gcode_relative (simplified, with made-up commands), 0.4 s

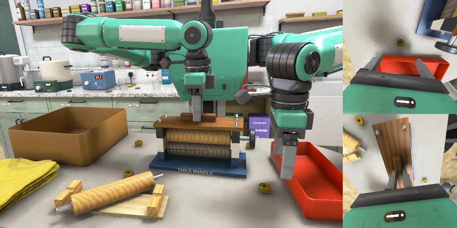R 526 -13 144, -1 -1 -100, -99 10 1, 17. L 651 176 82, 0 0 -100, -100 10 0, 96. Base. Camera 1138 32 334, -94 -18 -29, -17 98 -5

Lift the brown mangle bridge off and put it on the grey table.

T1 G91 G1 X-5.7 Y0.3 Z37.8 A0.0 B0.0 C0.0 S7.0
